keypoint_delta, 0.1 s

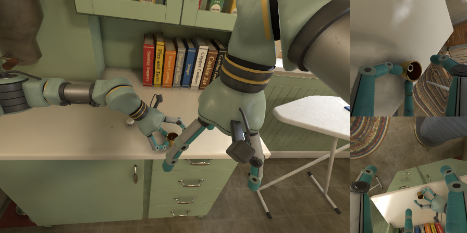R 98 249 203, 0 100 0, -78 0 63, 142, tips 0 -82 147, 71 41 147, -71 41 147. L 43 459 428, 66 75 8, 74 -67 5, 53, tips 0 59 144, 19 -11 132, -20 -11 133. Camera 478, 8 64 77, 99 -13 0

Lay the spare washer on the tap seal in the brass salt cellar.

R500500500501500500501500500 L516501501504496501497502501t500501500i500500500m500500500
